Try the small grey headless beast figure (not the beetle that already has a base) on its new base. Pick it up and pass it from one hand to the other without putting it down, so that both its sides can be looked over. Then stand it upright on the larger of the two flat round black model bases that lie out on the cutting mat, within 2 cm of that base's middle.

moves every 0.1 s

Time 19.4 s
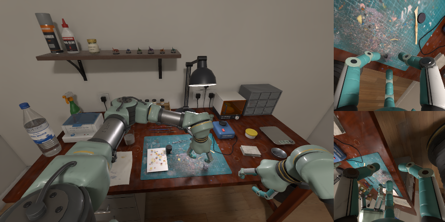C532 R576625325485590541425517436048t500468647i527516646m473516646e597608242 L538632361519596521540473587046t500530646i527484646m473484647e457567357

R460509533498495491500e463498538 L482480516490510480500
R454512537498494490500e456498541 L482479516490510481500
R452514538498494489500e453496540 L482480516490510481500
R453517538499493489500 L483480515490510482500
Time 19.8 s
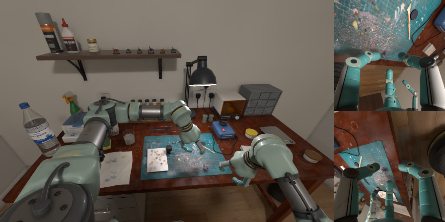C532 R563629337492592537431522431048t500468647i527516646m473516646e585607255 L533626366540591506545474586046t500530646i527484646m473484647e439569354

R455518536499493490500 L484482515491509482500
R459518532499494491500 L487484512492507485500
R465517528499495492500 L490488509494506488500
R473514522500497493500 L494491505496504492500
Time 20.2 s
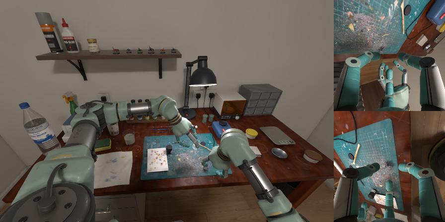C532 R549636349501594535440528425048t500468647i527516646m473516646e571605265 L528621370557582492548474584046t500530646i527484646m473484647e429570351

R480511516500497495500
R487506509
hold
hold
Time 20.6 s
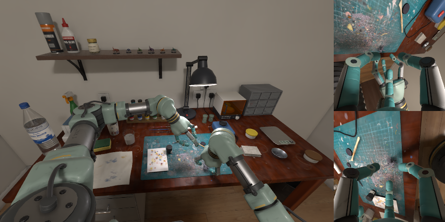C532 R544638353503594535442530424048t500468647i527516646m473516646e565603269 L528620371559580491549474583046t500530646i527484646m473484647e428570351

R500499498
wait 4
R501502499500498500500
R501506501500495499500
R501514502500493499500
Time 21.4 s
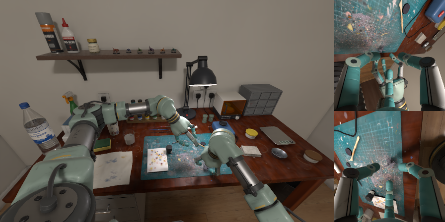C532 R545639353503594535443530423048t500468647i527516646m473516646e566603269 L528620371559580491549474583046t500530646i527484646m473484647e428570351

R500518504501492500500
R500519503501493500500
R501517503
R501514501
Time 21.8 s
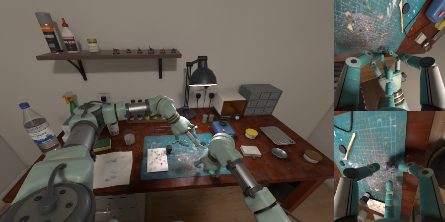C532 R545645355500594535450531419048t500468647i527516646m473516646e565604268 L528620371559580491549474583046t500530646i527484646m473484647e428570351

R500511501500499500500
R500507500
hold
hold
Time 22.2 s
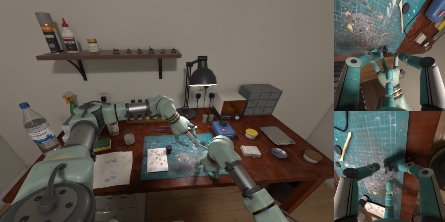C532 R545649356500594535451530418047t500468647i527515646m473516646e564605268 L528620371559580491549474583046t500530646i527484646m473484647e428570351

Rt500504500i498499501m503498500
Rt500505500i493496501m504498500
Rt500505500i497498501
R499500499t500505500i496498500m504498500
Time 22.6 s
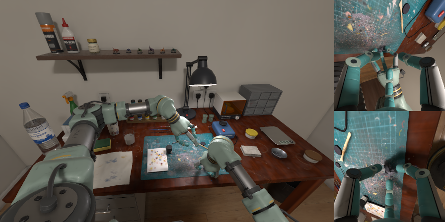C532 R545649356500594535451530418038t500473647i522513647m476514646e564605268 L528620371559580491549474583046t500530646i527484646m473484647e428570351

Rt500505500i497499500m504498500
Ri497499500m504498500
Rt500502499i497499499m502498499
Rt500504499i495498499m504498499
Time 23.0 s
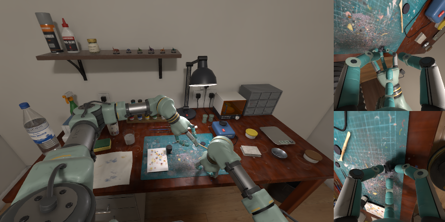C532 R545650356500594535451530418029t500478646i519511646m480512646e564605268 L528620371559580491549474583046t500530646i527484646m473484647e428570351

Rt500501500i500500501m501499500
Rt500499501i501500501m500500501
hold
R500499498
Rt500504500i496498500m503498500
R500500498t500506500m504497500
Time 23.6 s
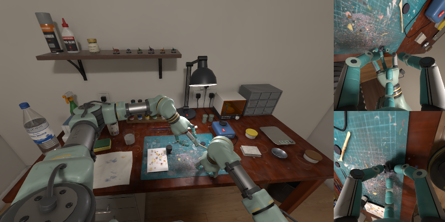C532 R545650356500594535451531418027t500478647i518510647m481511647e564605268 L528620371559580491549474583046t500530646i527484646m473484647e428570351

Ri496498500m504497500
Rt500506500i499500500m501500500
Rt500503498i496498498m504498498
Rt500503498i495497498m506498497
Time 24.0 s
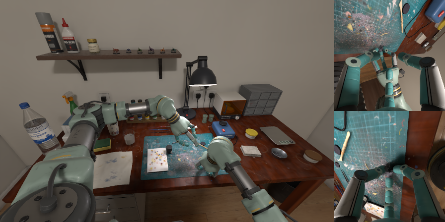C532 R545650356500594535451531418022t500483648i516509647m482510647e564605268 L528620371559580491549474583046t500530646i527484646m473484647e428570351

R500500499
Ri496498498m505498498
hold
hold
hold
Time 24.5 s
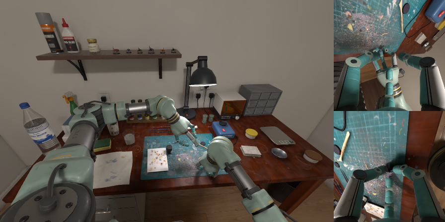C532 R545650356500594535451530418021t500483647i516509646m483509646e564605268 L528620371559580491549474583046t500530646i527484646m473484647e428570351

hold
R501492498500499500500
R501484498501498499500
R503478497502495497500i496499499
R504475497503491496500m504498499
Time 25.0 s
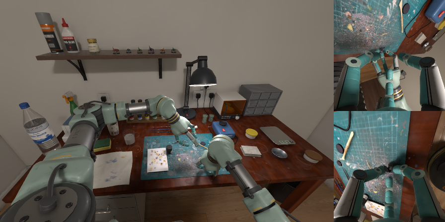C532 R545647356500593536453531417021t500483647i516509646m483510646e565604268 L528620371559580491549474583046t500530646i527484646m473484647e428570351

R506477496504487494500
R506480496505484493500
R507484496506483492500
R507486496506482492500
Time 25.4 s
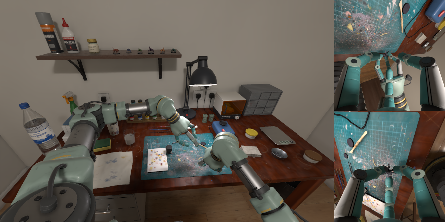C532 R547640355501592540469539413021t500483647i516509647m483510647e570603267 L528620371559580491549474583046t500530646i527484646m473484647e428570351

R507487496506482492500
R508488496505482492500
R508489496505482492500
R508490496506483492500e512502493
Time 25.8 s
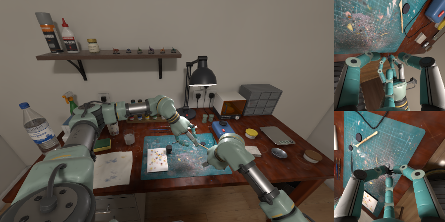C532 R549637354501589546491546412021t500483647i516509647m483510647e575603264 L528620371559580491549474583046t500530646i527484646m473484647e427570351

R507491496506482492500
R507492496506482492500 L501498498
R508491496506482492500 L505500492501500499500
R508491496506483492500 L511502486503500498500
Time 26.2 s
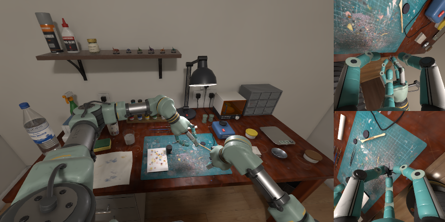C532 R552634354499586552514551415021t500483647i516509647m483510647e580604261 L528620371559580491548474583046t500530646i527484646m473484647e427570351

R508491496506483492500 L519505476505501497500
R508491496506482492500 L525506470506502496500
R508491496505482492500 L529507468506502496500
R507491496505483493500 L529507471506502496500
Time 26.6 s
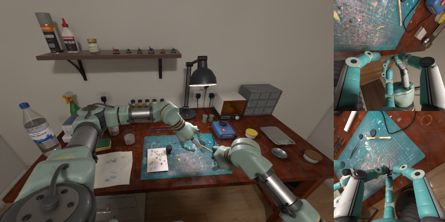C532 R554632353496582557535554424021t500483647i516509647m483510647e585603258 L535622363562578494549467581046t500530646i527484646m473484647e430573351

R506492497505485494500 L526506476505502497500
R506493497504488495500 L520504483504502498500
R504494497503490496500 L513502489
R503495497502493497500
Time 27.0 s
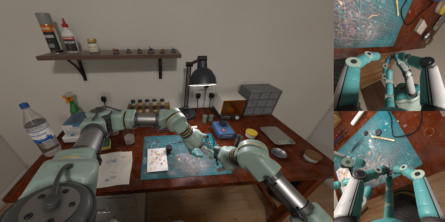C532 R556630353492580559550555433021t500483647i516509647m483510647e589602256 L542624357564577497549462578046t500530646i527484646m473484647e435576352

R501497498502495498500
hold
hold
hold
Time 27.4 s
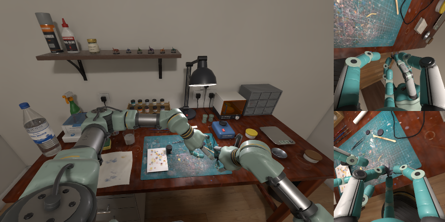C532 R556629352491579560554555436021t500483647i516509647m483510647e590602255 L543624356564577497549462578046t500530646i527484646m473484647e435576352

L508501499500500501500
L517503498501500502500
L525507496500499503500
Rt500501499i496499498m505498497 L528508494500499503500
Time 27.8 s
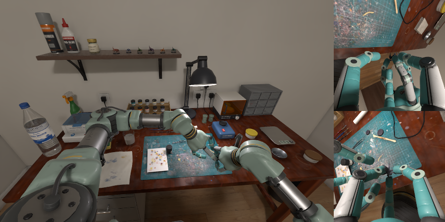C532 R556629352491579560554555436021t500483647i516509647m483510647e590602255 L547626356563578497550463578046t500530646i527484646m473484647e440577353

L524508493499498503500
R500498498 L518506494t500497500i497502500m504502500
L513505494t500498500i497502499m504502499
L510504494500499501500t500497499i496502499m505503498
